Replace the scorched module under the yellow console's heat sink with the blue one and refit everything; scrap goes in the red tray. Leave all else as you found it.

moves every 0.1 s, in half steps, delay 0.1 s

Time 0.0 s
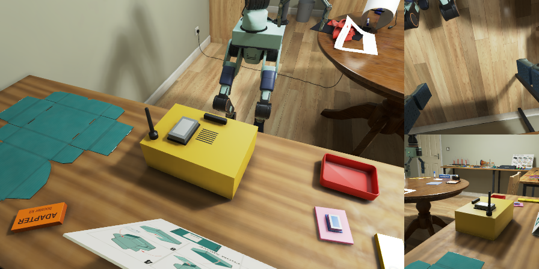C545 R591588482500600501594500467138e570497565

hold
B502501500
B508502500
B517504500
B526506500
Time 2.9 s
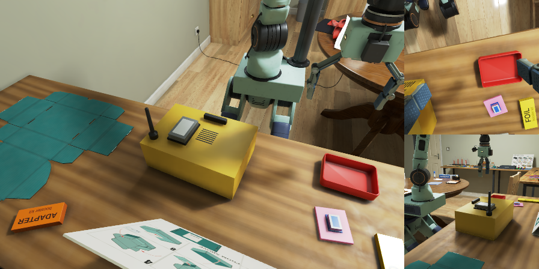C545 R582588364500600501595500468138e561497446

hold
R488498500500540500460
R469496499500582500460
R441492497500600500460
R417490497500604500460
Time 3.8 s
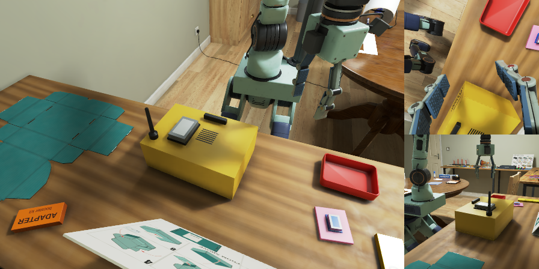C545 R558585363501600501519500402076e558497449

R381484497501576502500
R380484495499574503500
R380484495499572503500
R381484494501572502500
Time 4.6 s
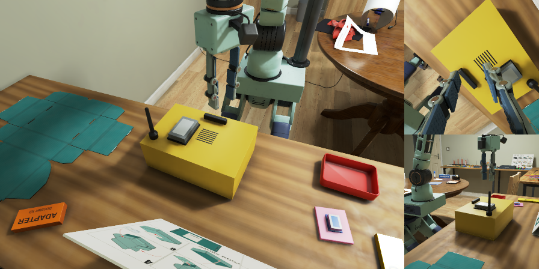C545 R506578361501600500418501443042e549500437

R380484495501584502500
R382484496498590501500
R391488496498598501500
R406488497498600501500
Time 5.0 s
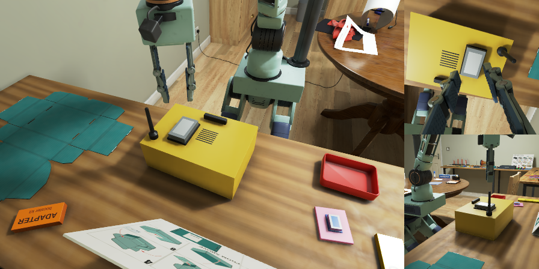C545 R480574360501600500400501502042e540506424

R440494495500576500500
R473498497501548502500
R490498499499534503500
R493498500498532501500
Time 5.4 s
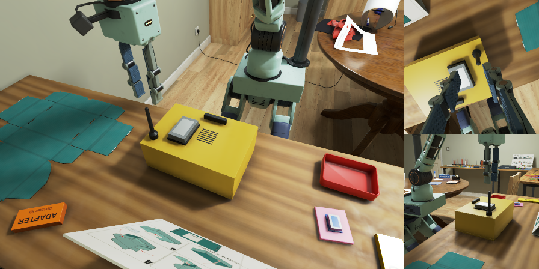C545 R466573359501600500415501553042e532513416

R489500502500532500500e505510481
R491502501500530500500e516520461
R496500498500518500500e516518468
R499498498
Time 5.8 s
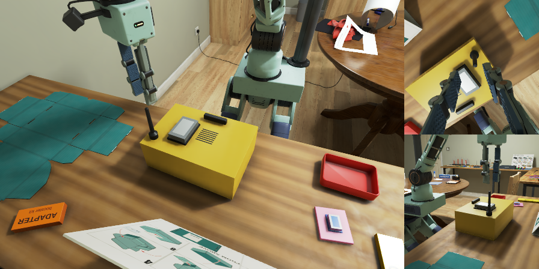C545 R464573359500600500433500574042e534515412

hold
hold
R499516503
R497536506
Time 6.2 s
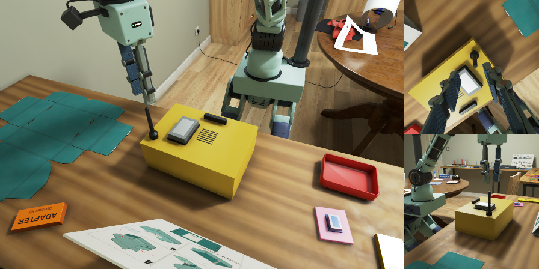C545 R464572359500600500435500576042e535516410

R495560507
R494580506
R498594504
R501596502
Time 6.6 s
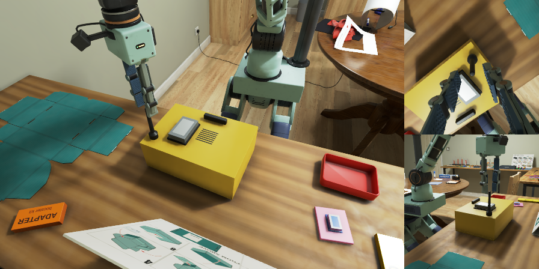C545 R463585360500600500435500576042e536516410

R500580500
R500556500
R500538500
R500524500
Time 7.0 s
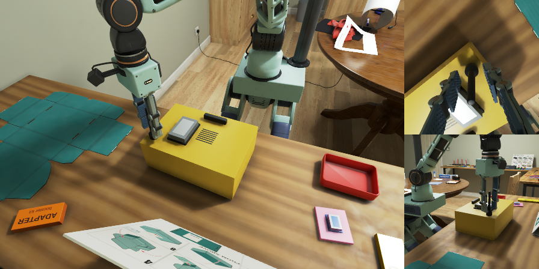C545 R463602361500600500435500576042e537518407

R500510500
hold
R500500500
hold
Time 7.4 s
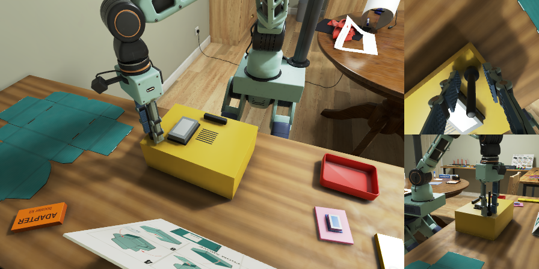C545 R463605361500600500435500576042e537519406

R500500500500500500460
R500498500500500500460
R500500500500500500460
hold
hold
